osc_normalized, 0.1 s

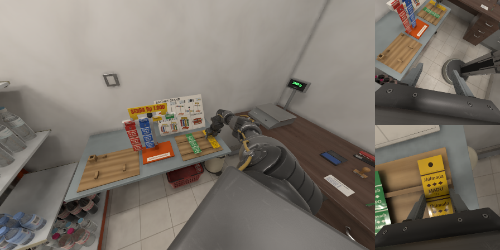R 473 -758 26, 30 -17 -94, -49 -87 0, 56. L 532 141 449, -12 -61 -78, -98 19 0, 70. Base. Head -49 38. Camera 107 -65 735, 52 -59 -61, -75 -66 0

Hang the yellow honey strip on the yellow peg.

[0.005, 0.005, 0.056, -0.021, -0.019, -0.001, 0.06, 0.000, 0.000, 0.000, 0.000, 0.000, 0.000, -0.27, 0.000, 0.000, 0.000, 0.000, 0.000]
